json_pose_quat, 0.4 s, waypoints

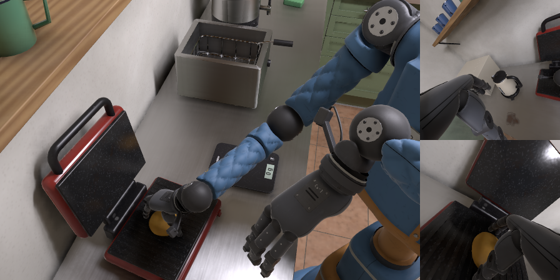R 564 -353 73, 1 -1 -100, 41 -91 2, 95, tips 17 -8 123, 29 101 125, 6 106 124, -13 40 66. L 475 -16 449, 0 0 -100, -100 0 0, 96, tips 17 13 122, 29 -106 123, 6 -107 125, -18 -107 121. Camera 728 185 991, -34 -59 -73, -87 50 0
{"right": {"position": [0.564, -0.353, 0.073], "rotation": [0.008, 0.977, 0.212, 0.004], "gripper": 0.095, "thumb": [0.017, -0.008, 0.123], "index": [0.029, 0.101, 0.125], "middle": [0.006, 0.106, 0.124], "ring": [-0.013, 0.040, 0.066]}, "left": {"position": [0.475, -0.016, 0.449], "rotation": [0.000, 0.707, -0.707, -0.001], "gripper": 0.096, "thumb": [0.017, 0.013, 0.122], "index": [0.029, -0.106, 0.123], "middle": [0.006, -0.107, 0.125], "ring": [-0.018, -0.107, 0.121]}}

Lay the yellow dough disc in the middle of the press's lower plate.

{"right": {"position": [0.564, -0.352, 0.113], "rotation": [0.003, 0.977, 0.211, 0.001], "gripper": 0.081, "thumb": [0.017, 0.001, 0.124], "index": [0.028, 0.092, 0.125], "middle": [0.006, 0.096, 0.125]}, "left": {"position": [0.476, -0.016, 0.450]}}
